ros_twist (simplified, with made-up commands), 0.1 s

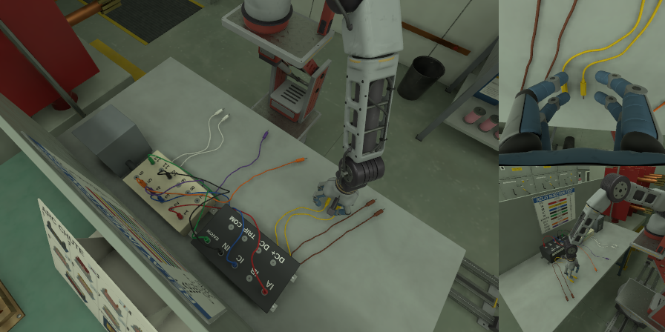R 487 539 49, 0 0 -100, 14 -99 0, 40, tips 18 -27 146, 18 28 147, -18 28 146, -18 -28 146. Base. Camera 862 500 830, -36 -28 -89, -64 77 1

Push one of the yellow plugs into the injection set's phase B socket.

twist: {linear: {x: 0.006, y: -0.006, z: -0.051}, angular: {x: 0.00, y: 0.00, z: 0.00}}
gripper: {position: 0.035}
thumb: {thumb_x: 0.000, thumb_y: 0.029, thumb_z: 0.000}
index: {index_x: 0.000, index_y: -0.047, index_z: 0.001}
middle: {middle_x: 0.000, middle_y: -0.034, middle_z: -0.004}
ring: {ring_x: 0.000, ring_y: 0.037, ring_z: 0.003}
cmd_vel: {linear: {x: 0.000, y: 0.000}, angular: {z: 0.00}}
